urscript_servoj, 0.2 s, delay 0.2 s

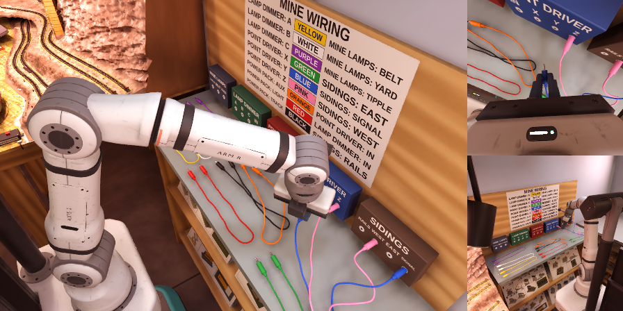R joints 31 10 101 15 63 -66, 509 -206 105, 22 14 -97, 50 -87 -1, 10. Torso joints 311. Camera 150 -527 727, 36 62 -69, 86 -52 -2
servoj([0.5332, 0.1717, 1.7684, 0.2596, 1.0924, -1.1590])
rq_move(231)
set_torso([0.311])

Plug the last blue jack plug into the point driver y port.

servoj([0.4214, 0.1644, 1.7733, 0.1479, 0.9824, -0.5668])
rq_move(255)
